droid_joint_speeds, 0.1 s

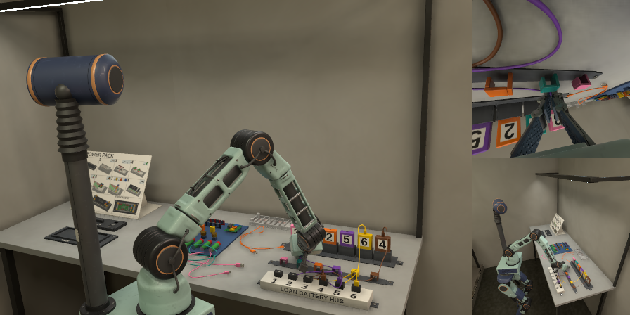R joints 16 49 -5 106 -83 -47 -146, 641 -12 875, 58 53 -62, -67 74 0, 5. Torso joints 360. Base. Camera -644 -840 1644, 74 63 -26, 64 -77 -6

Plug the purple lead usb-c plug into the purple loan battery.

[0.00, 0.00, 0.00, 0.00, 0.00, 0.00, 0.00, 1.00, 0.000, 0.000, 0.000, 0.00]
